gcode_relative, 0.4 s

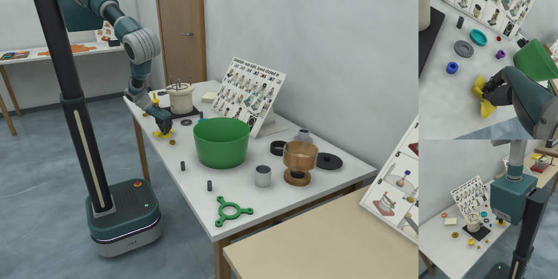R 249 -258 755, -1 -2 -100, 87 -49 0, 0, tips 16 41 125, 22 51 125, 6 48 126, -10 43 56, -22 42 51. Base. Camera -42 -1395 1333, 36 80 -48, 90 -43 -4

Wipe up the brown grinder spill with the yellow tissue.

G91 G1 X20.3 Y-7.9 Z0.0
